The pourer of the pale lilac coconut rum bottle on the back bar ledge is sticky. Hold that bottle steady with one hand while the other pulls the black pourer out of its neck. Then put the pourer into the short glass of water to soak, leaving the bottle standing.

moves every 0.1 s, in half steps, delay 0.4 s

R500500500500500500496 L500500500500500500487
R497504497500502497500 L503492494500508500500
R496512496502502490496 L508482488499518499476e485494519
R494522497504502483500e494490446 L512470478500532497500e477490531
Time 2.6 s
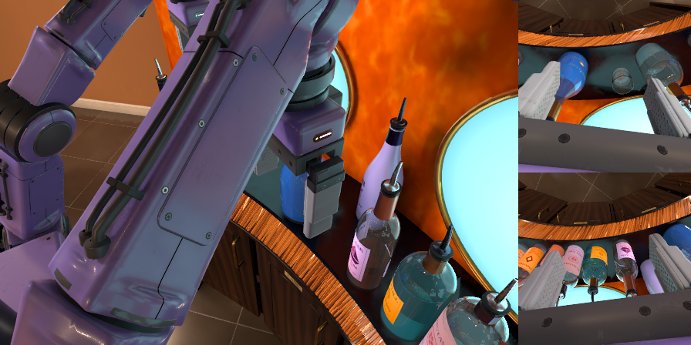C544 R507573314500600500451500587094e469564254 L470579398500600500451500587094e420566346

R493526498508502476500e505494434 L519464470500542494500e474490543
R493530504510504472496e516498431 L524464464502550493487e470494557
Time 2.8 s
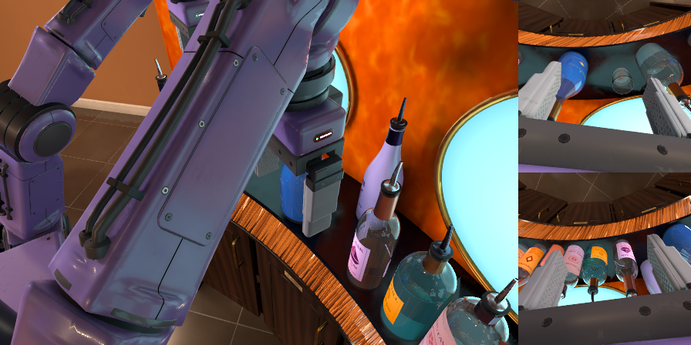C544 R507573314500600500451500587090e469564254 L470579398500600500451500587081e420566346

R495536515510504467500e519502437 L532466461503560492500e474498561
R499540528512504462496e521504449 L539468462506568489486e492502539
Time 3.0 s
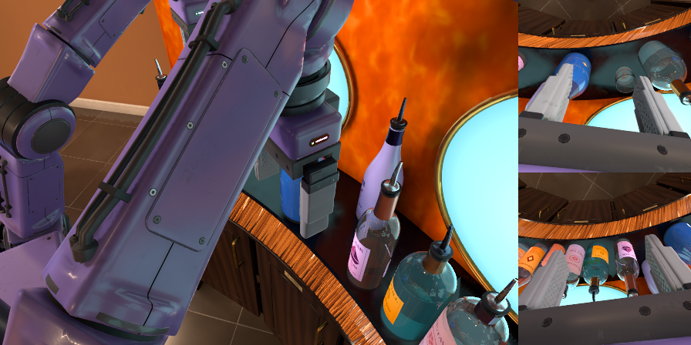C544 R506575314503600501452501587086e468563252 L471577397500600500456501590068e419566347

R502544541513504461500e522506464 L546478464509574489500
R506542551515504463496e525508480 L553490466512574489487
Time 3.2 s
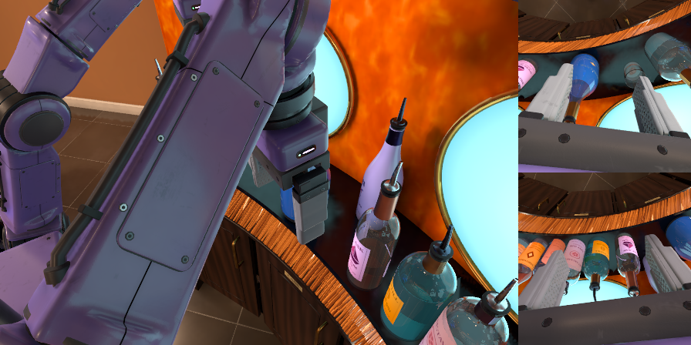C544 R505577314510599503452502588082e468563247 L473574394502600500469501595056e417565350

R513544559516504464500e534512499 L560502468516574491500
R519544566516504464500e543516515 L564508472518574490500
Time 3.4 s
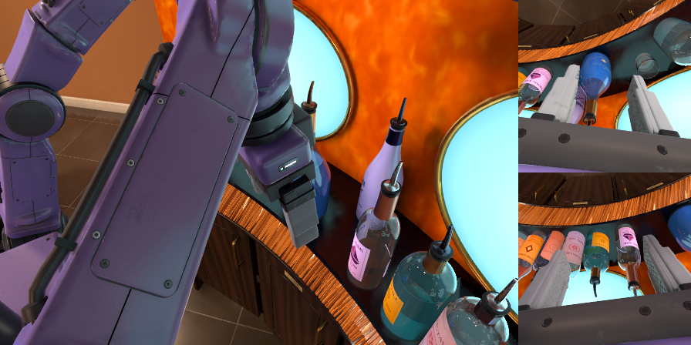C544 R505581315520598505454504589078e470563241 L476571391504600501486500599042e414565356

R527544575515504465500e552520528 L571518477520574490500
R534544580516502467500e552522539 L574524484523574490500
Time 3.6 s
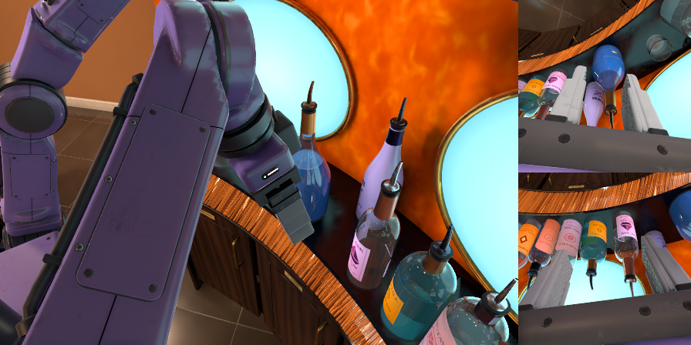C544 R505584319531595509456506590074e472563238 L479570388508600502509497600029e415565358

R541544584516502470500e542520546 L578528488527572489500
R547546585516502470500e527518551 L582530493530572489500
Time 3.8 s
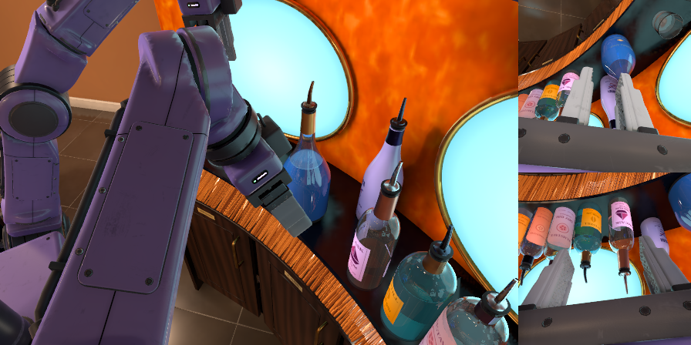C544 R506588324541590513458507590074e474564237 L484570385511599505530492595028e417566356

R554546583514500471500e520516555 L585532493533570489500
R558546582514500471500e518518556 L588534496534570490500
